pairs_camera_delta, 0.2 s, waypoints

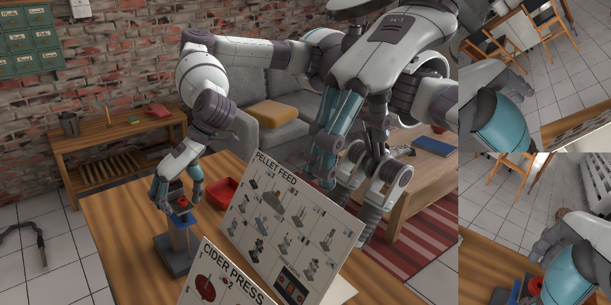R -122 127 859, 4 87 50, -90 25 -36, 55, tips 21 20 153, 34 96 155, 9 96 154. L 156 -5 426, 3 86 51, 76 -34 55, 119, tips 21 14 152, 30 -130 154, 6 -130 154. Base. Camera 793, -3 -86 -51

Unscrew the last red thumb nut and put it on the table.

R: position x=+0 y=-3 z=+6 rotation rx=+0.4 ry=+8.3 rz=+5.2 grip=+1 thumb thumb_x=+0 thumb_y=+0 thumb_z=+0 index index_x=+0 index_y=+0 index_z=+0 middle middle_x=+0 middle_y=+0 middle_z=+0 | L: position x=+1 y=+1 z=-1 | base forward=+0 left=+0 turn_left=+0.0
